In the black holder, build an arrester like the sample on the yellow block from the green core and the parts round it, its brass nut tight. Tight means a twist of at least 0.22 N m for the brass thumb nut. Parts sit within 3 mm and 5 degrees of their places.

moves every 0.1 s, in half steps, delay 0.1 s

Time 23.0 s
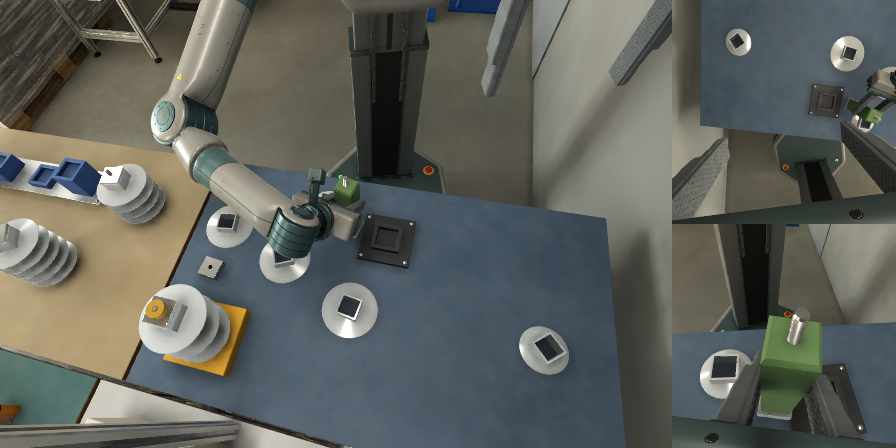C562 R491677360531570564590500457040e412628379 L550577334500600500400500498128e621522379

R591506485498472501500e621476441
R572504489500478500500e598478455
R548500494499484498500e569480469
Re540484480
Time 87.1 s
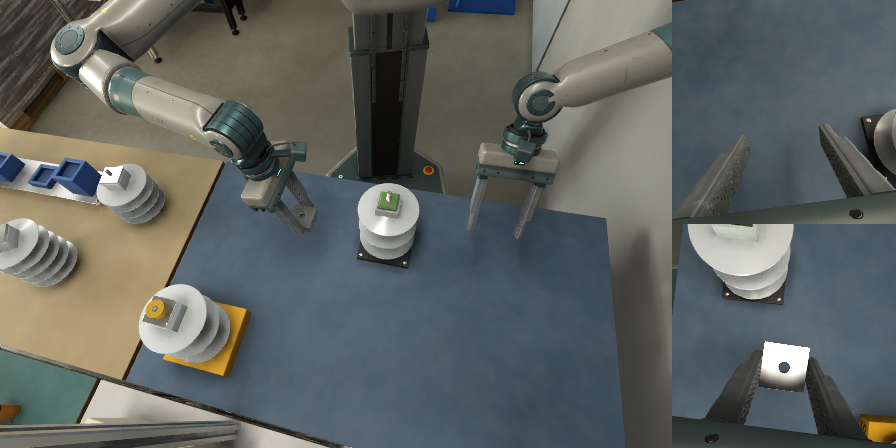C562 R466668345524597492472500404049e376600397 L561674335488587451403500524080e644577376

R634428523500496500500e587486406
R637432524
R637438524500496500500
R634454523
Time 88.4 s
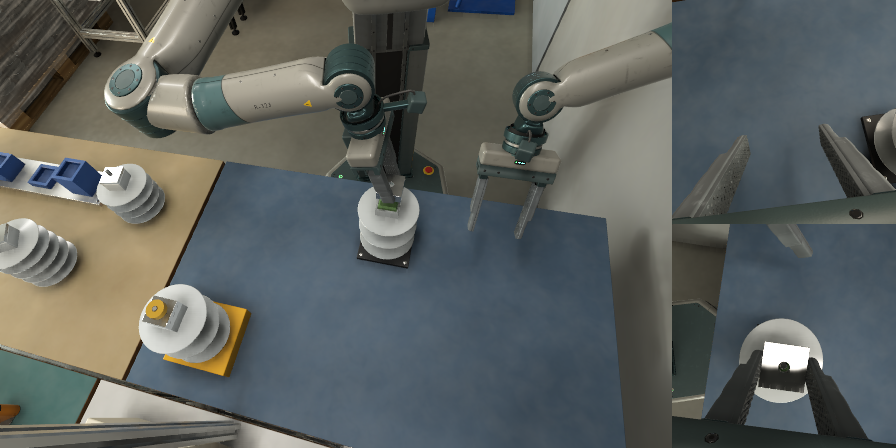C562 R509654352525597493475499403049e409600368 L561674335488587451403500524080e644577376

hold
R497500502
hold
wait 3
R500512503501500502500
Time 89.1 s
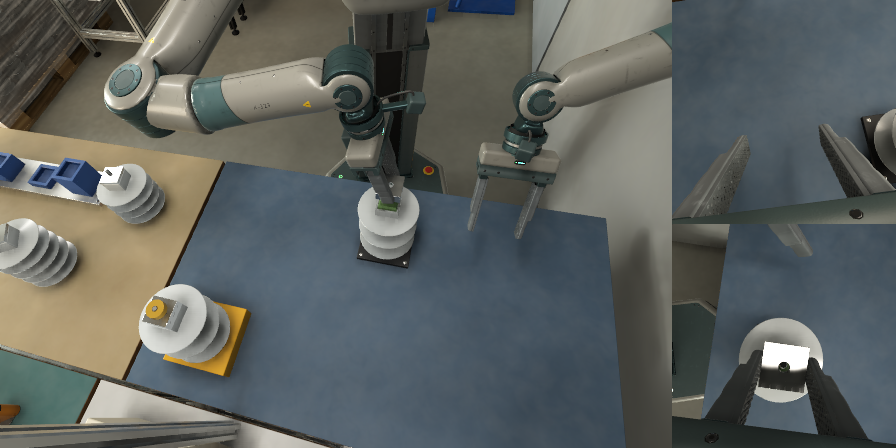C562 R509654352525597493475499403049e409600368 L561674335488587451403500524080e644577377

R498524504502498503500
R498534504
R497534502
R498536501
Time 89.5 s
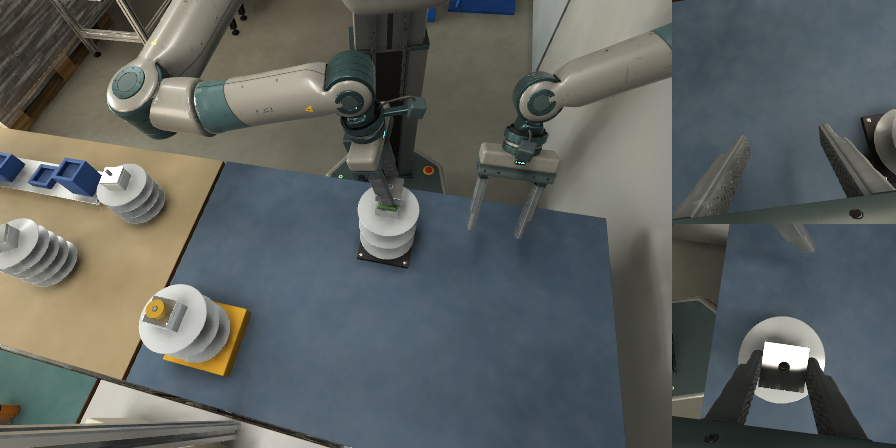C562 R509657352524597494476500403049e410601368 L561674335488587451403500524080e644577377

R498536501
R500536503
R500532503
R500520503
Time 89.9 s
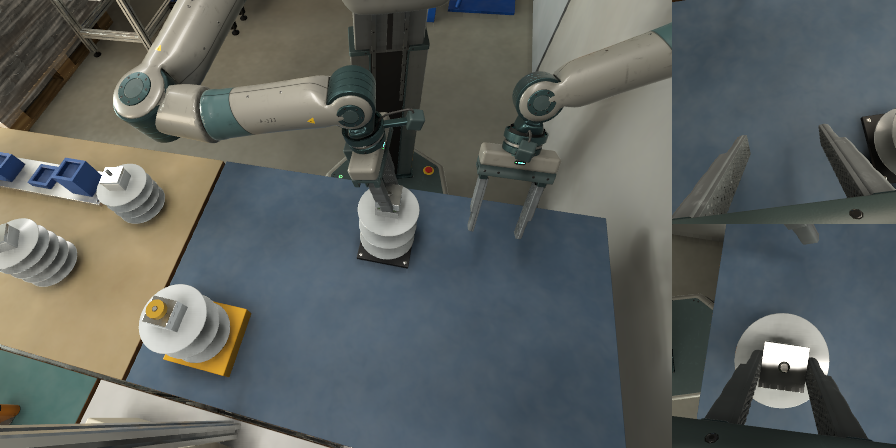C562 R509663352524597495476500403049e410605369 L561674335488587451403500524080e644577377

hold
hold
hold
R500502503500500500531
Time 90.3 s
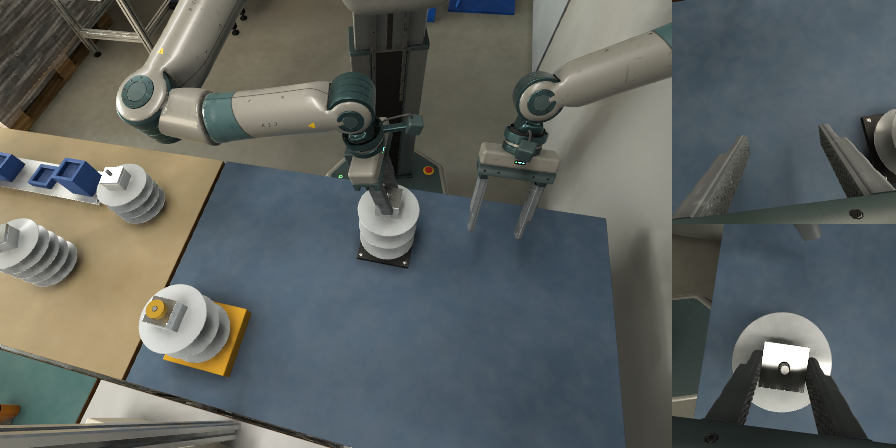C562 R509665352524597494476500403049e409606370 L561674335488586451403500524080e644577377

hold
hold
hold
R489494506501502502500
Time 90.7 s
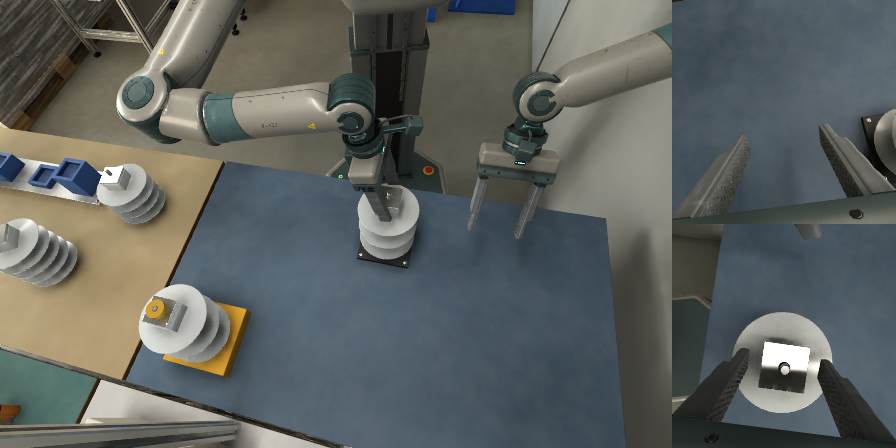C562 R509666352524597494476500403080e409607370 L561674334488587451403500524080e644577377

R468486511501504502500
R437478516502508503500e449476522
R405472523502512503500e422470540
R380474526502516506500e402466555
